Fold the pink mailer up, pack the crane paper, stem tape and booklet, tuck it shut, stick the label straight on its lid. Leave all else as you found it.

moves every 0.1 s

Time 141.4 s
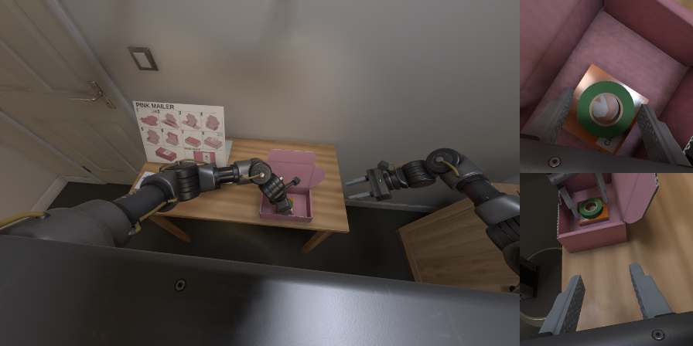C556 R589658337425566505507501600050e640593275 L532687335536593510526500403070e446609319 E506557

L499496499
L499477499
L496456500500500500540
L480449501
L459458502
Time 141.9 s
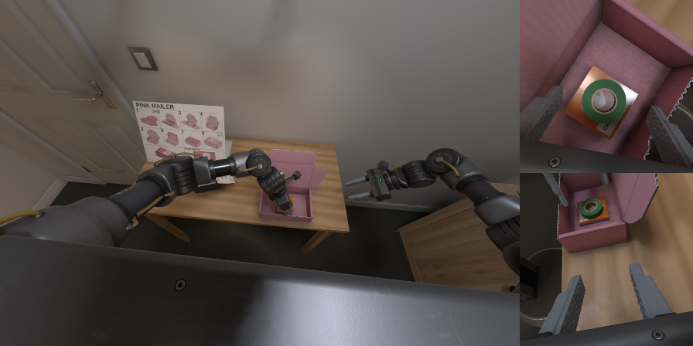C556 R589658337425565505507501600050e640593275 L529674335536593510526501403099e442605323 E506557

L441474502e445487508
L431486503499501501500
L426494502499502502500
L427495502499502502500
L428495501500502502500
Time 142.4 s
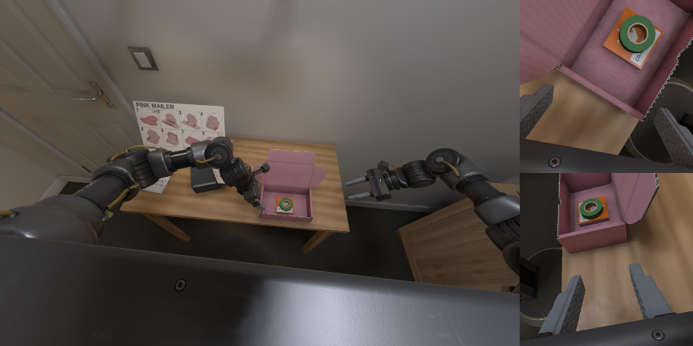C556 R589658337425566505507501600050e641593275 L498666336535593509524501403110e414600322 E506557

L428493501500503503500
L427490501499504503500
L428488501499504504500
L428489502500504504500
L429491502500504505500e451472478
